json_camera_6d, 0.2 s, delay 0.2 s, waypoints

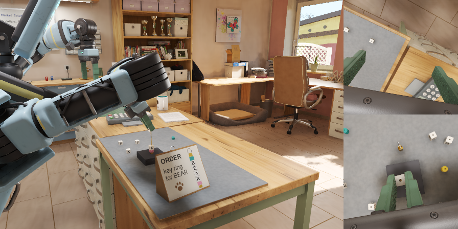R -82 46 976, 45 78 45, 50 20 -84, 15. L -358 -163 1141, 1 97 25, -64 -18 74, 110. Base. Camera 425, -1 -97 -25
{"right": {"position": [-0.082, 0.046, 0.976], "rotation": [0.744, -0.599, 0.296, 0.497, 0.200, -0.844], "gripper": 0.015}, "left": {"position": [-0.358, -0.163, 1.141], "rotation": [-0.766, 0.167, -0.621, -0.642, -0.181, 0.745], "gripper": 0.110}, "base": [0.000, 0.000, 0.000]}

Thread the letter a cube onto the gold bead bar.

{"right": {"position": [-0.082, 0.080, 0.985], "rotation": [0.744, -0.599, 0.297, 0.498, 0.200, -0.844], "gripper": 0.010}, "left": {"position": [-0.358, -0.163, 1.141], "rotation": [-0.766, 0.166, -0.621, -0.642, -0.181, 0.745], "gripper": 0.110}, "base": [0.000, 0.000, 0.000]}
